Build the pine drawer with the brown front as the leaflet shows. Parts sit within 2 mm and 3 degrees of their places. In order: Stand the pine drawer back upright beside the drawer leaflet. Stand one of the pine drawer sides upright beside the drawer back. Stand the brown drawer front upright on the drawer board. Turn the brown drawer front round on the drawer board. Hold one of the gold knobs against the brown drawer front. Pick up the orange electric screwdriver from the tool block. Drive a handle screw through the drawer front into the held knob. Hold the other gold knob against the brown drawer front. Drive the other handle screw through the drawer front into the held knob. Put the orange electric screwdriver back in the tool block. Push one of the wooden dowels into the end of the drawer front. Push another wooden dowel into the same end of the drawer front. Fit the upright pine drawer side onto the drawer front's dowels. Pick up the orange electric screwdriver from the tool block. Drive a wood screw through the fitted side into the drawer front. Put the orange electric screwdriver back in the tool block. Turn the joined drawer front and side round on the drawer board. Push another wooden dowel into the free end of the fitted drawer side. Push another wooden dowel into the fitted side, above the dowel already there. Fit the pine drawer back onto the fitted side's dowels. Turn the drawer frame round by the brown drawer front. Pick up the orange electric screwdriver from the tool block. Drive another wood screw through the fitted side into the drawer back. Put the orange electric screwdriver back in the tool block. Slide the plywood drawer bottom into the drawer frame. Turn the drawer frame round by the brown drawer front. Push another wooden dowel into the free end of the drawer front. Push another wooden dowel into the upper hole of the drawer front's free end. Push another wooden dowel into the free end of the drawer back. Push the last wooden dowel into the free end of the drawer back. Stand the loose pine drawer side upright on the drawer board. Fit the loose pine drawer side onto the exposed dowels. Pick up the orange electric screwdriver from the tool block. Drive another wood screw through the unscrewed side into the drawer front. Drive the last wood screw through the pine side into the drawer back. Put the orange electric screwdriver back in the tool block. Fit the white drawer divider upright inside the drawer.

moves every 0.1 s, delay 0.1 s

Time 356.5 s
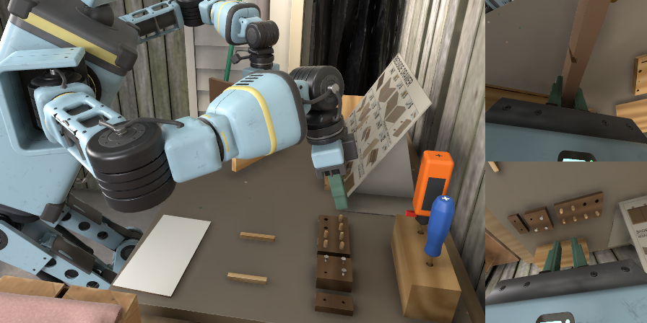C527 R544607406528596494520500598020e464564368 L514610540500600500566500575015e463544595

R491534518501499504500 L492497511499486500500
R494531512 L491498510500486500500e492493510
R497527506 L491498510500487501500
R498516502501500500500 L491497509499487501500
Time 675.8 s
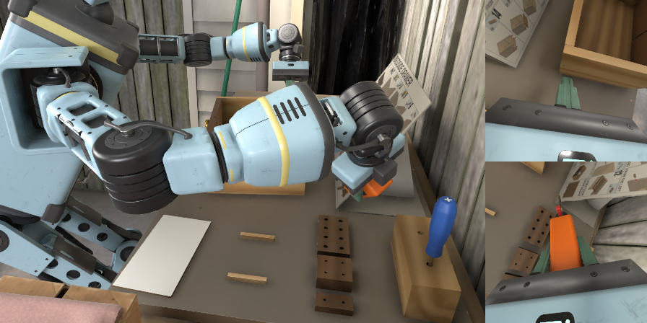C527 R557597406526583549575451544042e468564368 L538610553498580440400501504000e463578596

R519479493482490490500 L500500500
R519478493482490492500
R519478493482489493500
R519479493481489493500
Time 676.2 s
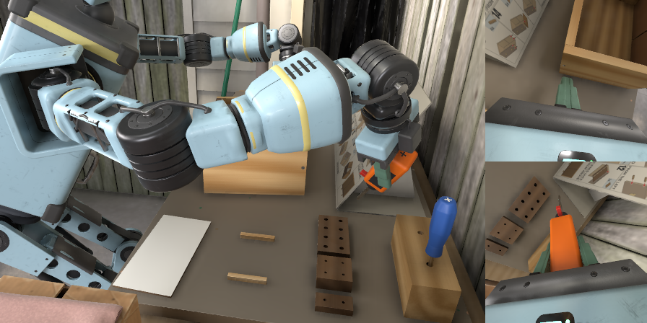C527 R565588403532590530560456567042e475559374 L538610553498580440400501504000e463578596

R519479493481489493500
R519479493481489494500
R519478493481489494500e511482519
R519478494481489494500
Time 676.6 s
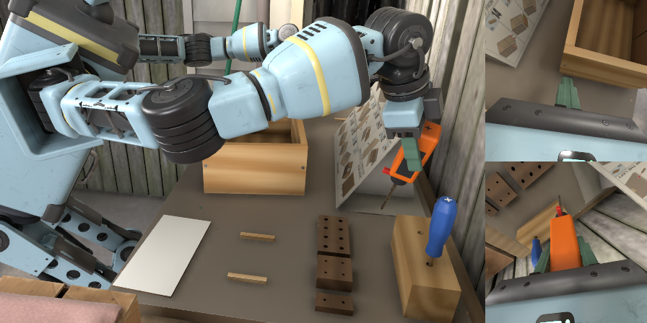C527 R574579399537592510543473586042e482553383 L538610553498580440400501504000e463578596

R518480494482489494500
R515493495485492496500 L500499500
R510506496490495497500
R505509498495497498500
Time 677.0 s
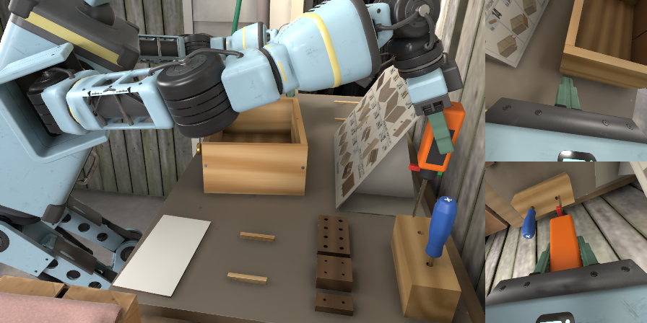C527 R581573397544590492528495596042e485548390 L538610553498580439400501504000e464578596

hold
hold
R499499501500500500500
R500500500
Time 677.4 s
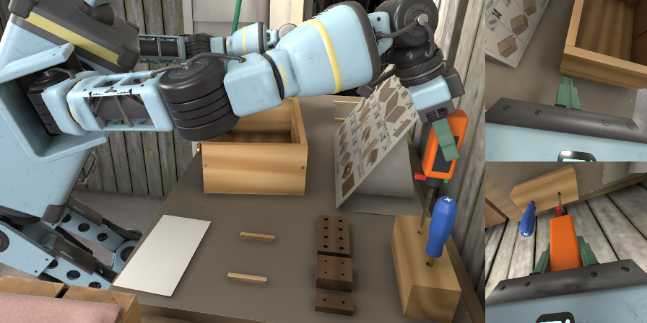C527 R583575396545589489526498597042e485549389 L538610553498580440400501504000e464578596

R500503500
R500507500499500500500
R500508500
R500507500
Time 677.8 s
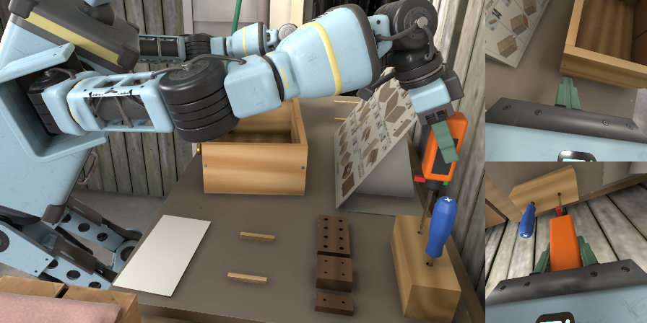C527 R583577396545588489526499597042e485550389 L538610553498580440400501504000e464578596

R499505500
R499507500
R499515500
R500523500
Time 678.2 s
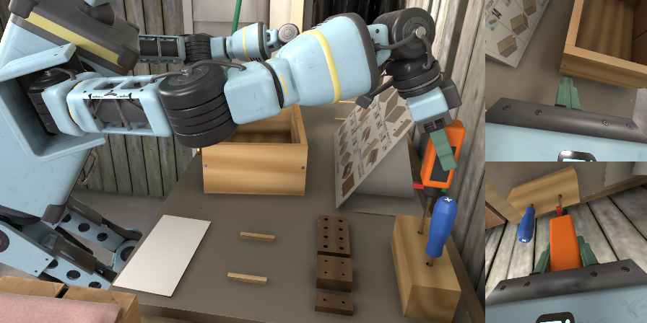C527 R583580396545588489525499597042e485551388 L538610553498580439400501504000e464578596

R500533500
R502544499
R504538497e498512495
R501513499e498502497
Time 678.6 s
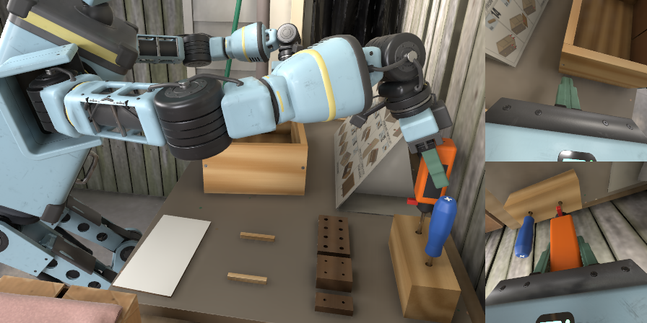C527 R582591397545588488525500597042e484556385 L538611553498580439400501504000e463578596

R498503500499500499500
hold
hold
R500501499500500501526 L497500515
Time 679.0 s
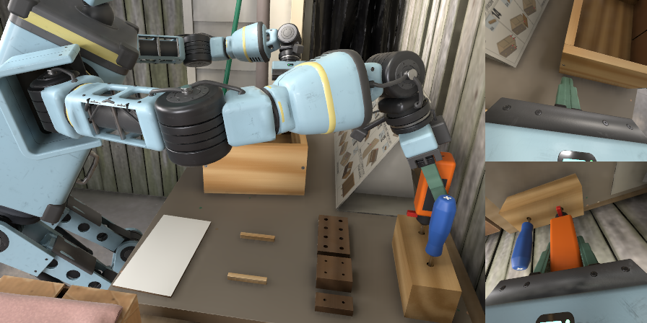C527 R583594396546588489526499597042e484557385 L538610553498580439400501504000e463578596

R498498500 L493500532
R492486502 L492500540
R486472504 L492500538
R482465504 L491500537e490495516
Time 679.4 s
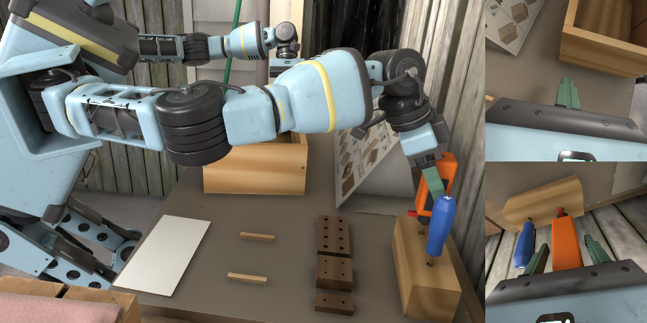C527 R581592396545588489526499597068e483556384 L536610564498580439400501504000e461578601

R481464504 L492500535
R479461505 L495500522
R477458505
R474457506500500501500e491482495 L500500500
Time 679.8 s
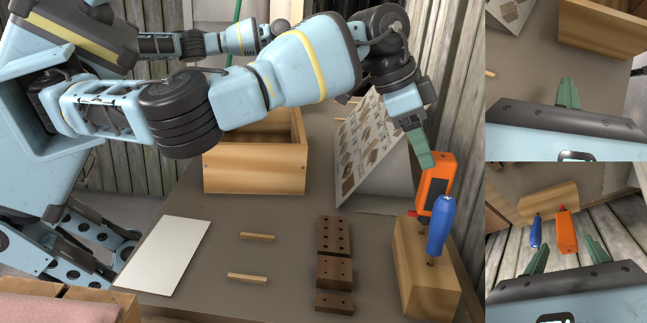C527 R573576399546588489525499597068e479551380 L533610577498579439400501504000e458577606

R472463508500498503500e491482496
R472493511500494508500
R474527512500490513500
R480547511500489514500
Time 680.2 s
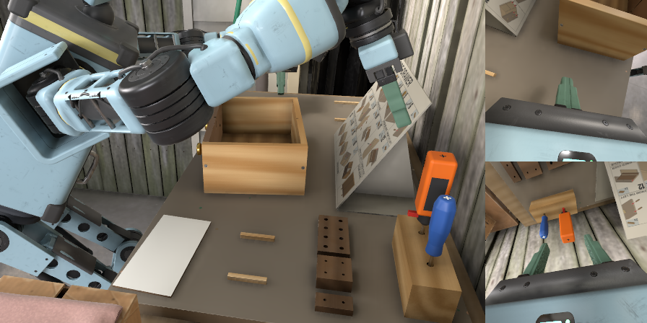C527 R561563402542590491521500598068e476546378 L532610577498580439400501504000e458576606

R485552509501490513500
R487553508501490513500
R488553509501490513500e502515499
R488553509501490513500e503513501
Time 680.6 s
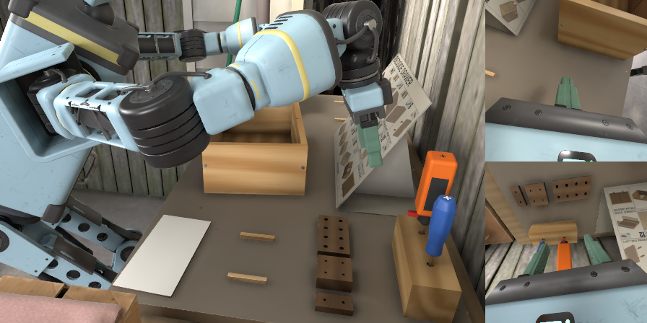C527 R554585406524597497506502600068e475553376 L533610577498580440400501504000e458576606

R488552509500490512500e504513502
R488552508500490512500
R488548508501491512500
R492530505501494508500
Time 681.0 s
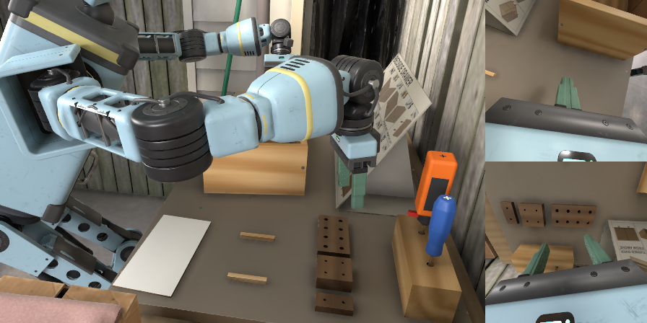C527 R549607410506600499490501600068e477559377 L533610577498580440400501504000e458576606

R498510501
R500500500
hold
hold
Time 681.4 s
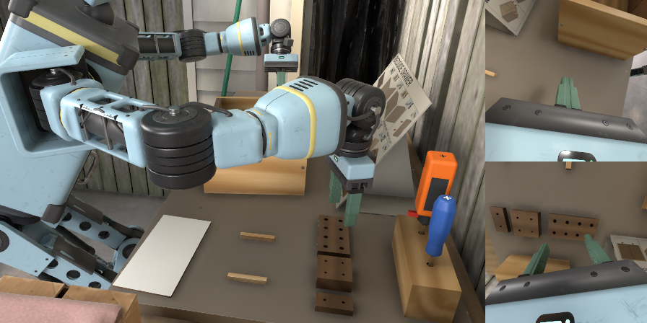C527 R547615411499600501485499599068e478562378 L533610577498580440400501504000e458576606

B498503497
B495508491
B491514484
B488519477
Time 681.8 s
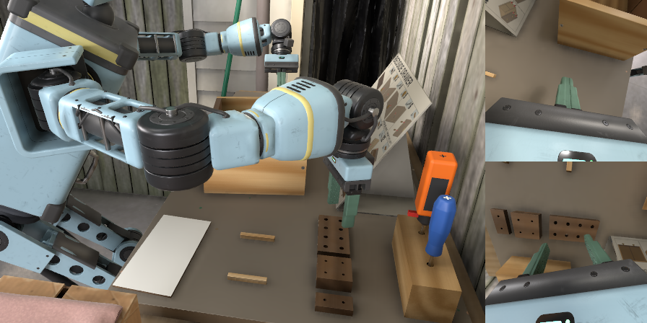C527 R545615411499600501486499599068e476562378 L533610576497580440400501506000e458576606

B485524472
B482528467
B480532463
B478535460
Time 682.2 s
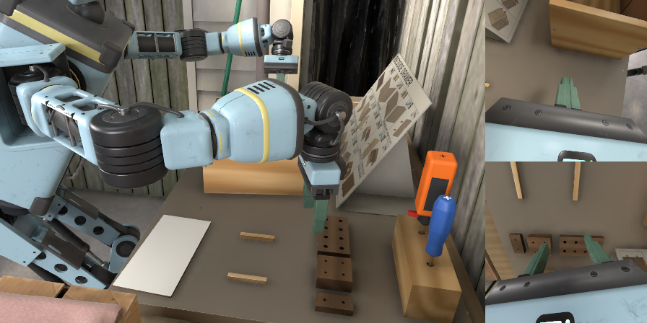C527 R530615407499600501494499600068e459562379 L531610573492580440401501514000e459576608

B477537458
B477537457
B478537457
B478536458
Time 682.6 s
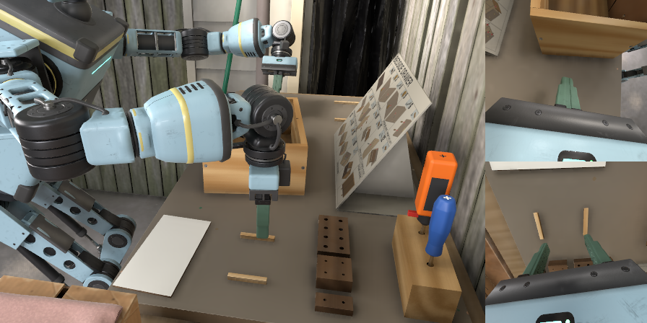C527 R505615403499600501507499600068e431562385 L527610568485580441403501526000e460576612

B479535460
B480532463
B482528467
B484524471
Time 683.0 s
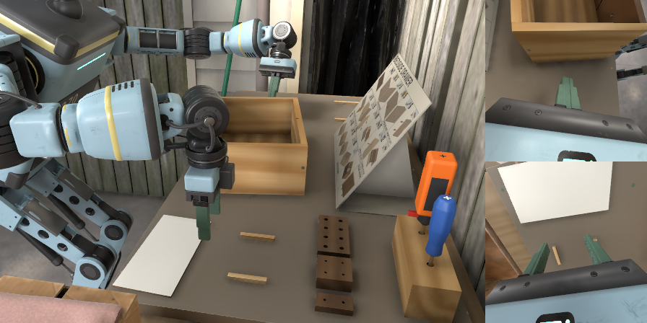C527 R482615402500600501519499598068e406562393 L523610563478580444407501537000e462576615

B488520477
B491514483
B494509490
hold
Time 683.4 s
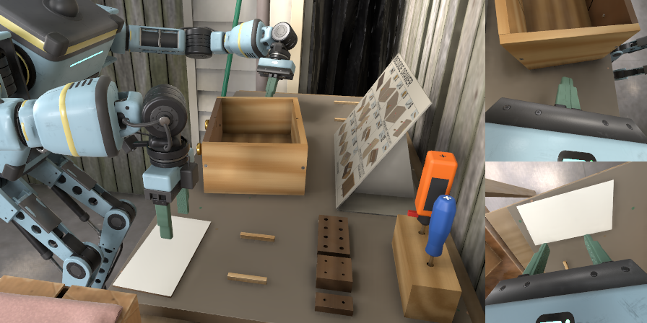C527 R468615403500600501526499597068e392562399 L521610561474580445410501544000e464576617

hold
hold
hold
hold
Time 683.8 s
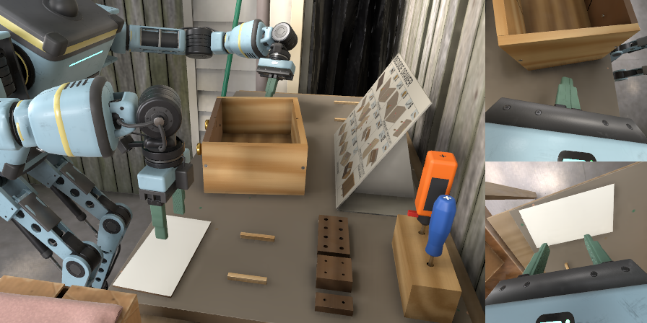C527 R467615403499600501526499596068e391562400 L521610560474580446410501544000e464576617

R500502501500500500516
R504514504
R507525508499499499500
R506520507
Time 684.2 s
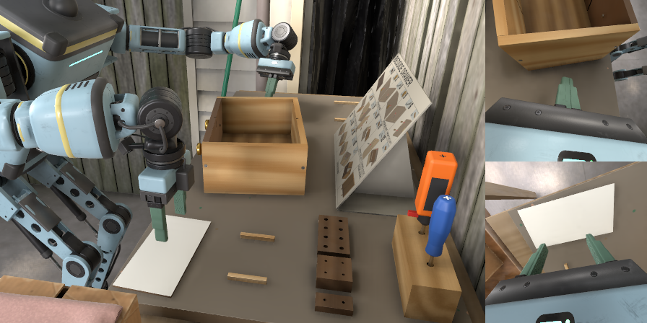C527 R467617404500600501526499596082e391563400 L521610560474580445410501544000e464576617

R502508503
R500501500
hold
hold
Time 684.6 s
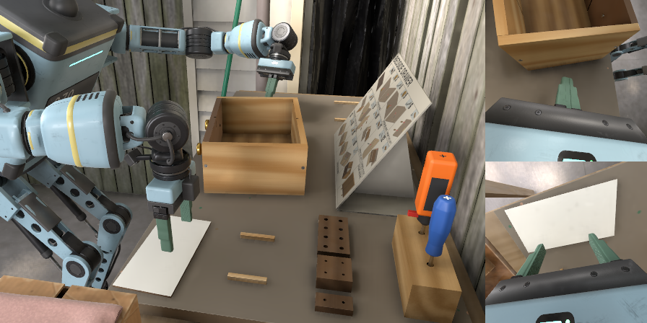C527 R469622406500600500526500597084e392565400 L521610560474580446410501544000e464576617

hold
hold
R500509500
R500518500
R500523500500499501500
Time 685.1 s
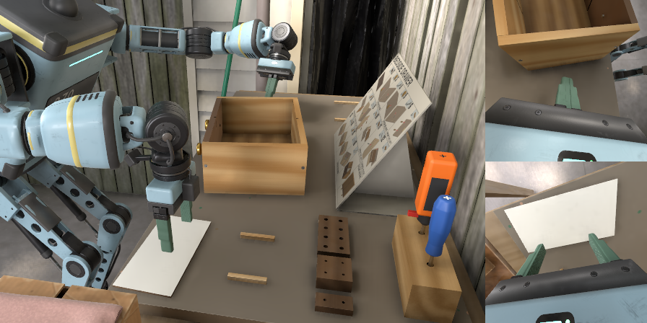C527 R469624406500600500526500597084e392566400 L521610560474580445410501544000e464576617

R500521501
R500515501
R500508500
R500505500
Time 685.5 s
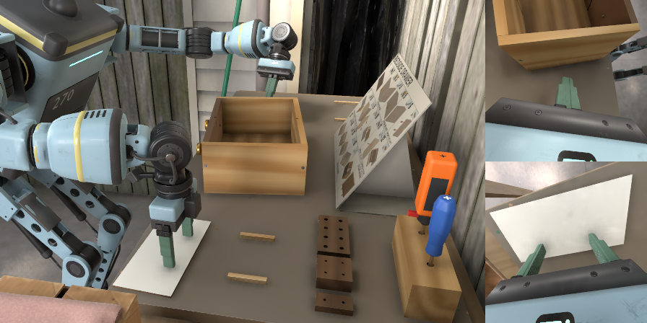C527 R469632406499600500525500597084e393569401 L521610560474580446410501544000e464576617

R498505501
R492504507500499500500
R484504514500497501500
R480504517500497501500e484497493
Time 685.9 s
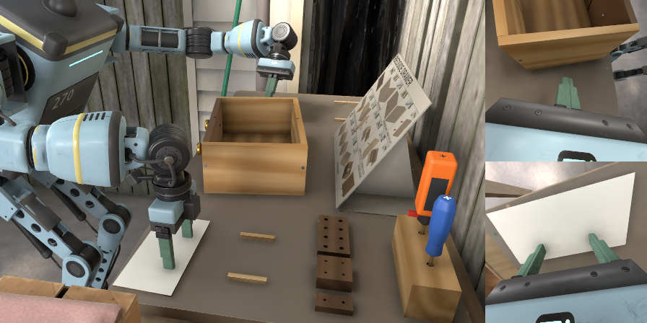C527 R468633407500600500524500597084e392569400 L521610560474580445410501544000e464576617

R481504516499497500500
R485504512499498500500
R490504507500498501500
R493504505
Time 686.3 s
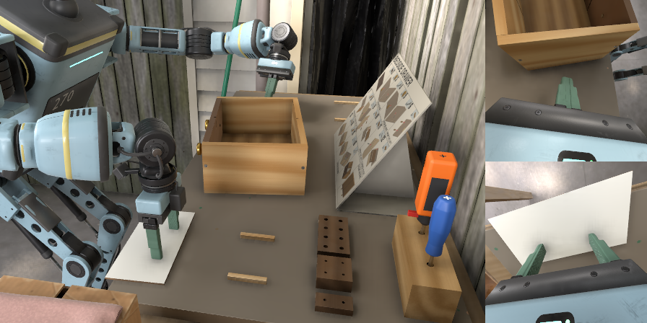C527 R461633414501600500520500598084e386568398 L521610561474580445410501544000e464577617

R493503505
R495497503
R498488501
R500474500
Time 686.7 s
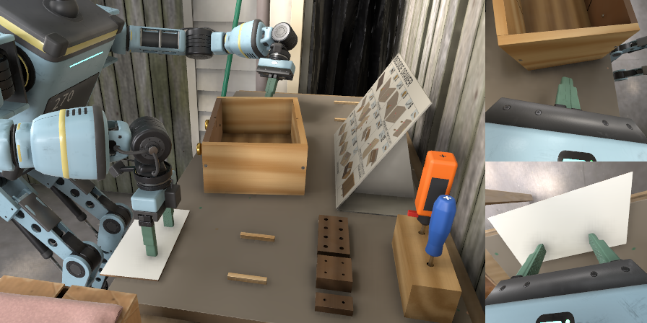C527 R458633415499600501519499598084e385568397 L521610561474580445410501544000e464577617

R499467500
R499476500
hold
hold
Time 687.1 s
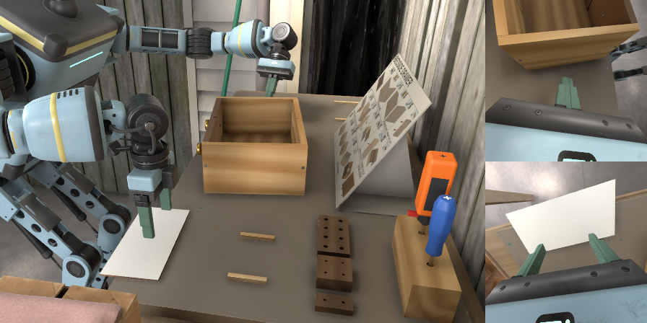C527 R458622415500600500519500598084e384565397 L521610561474580445410501544000e464577617

hold
hold
R496502487489492500460
R492503473479484499460e493495498
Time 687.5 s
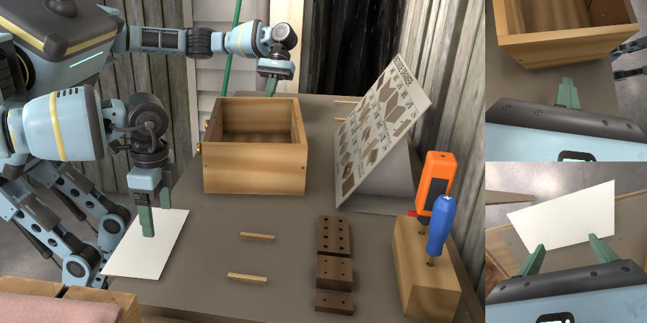C527 R458622415499600499518501598084e384565397 L521610560474580445410501544000e464577617

R490502468476481499460
R490501469476481500463
R490501471475482502500
R490499472475482503500
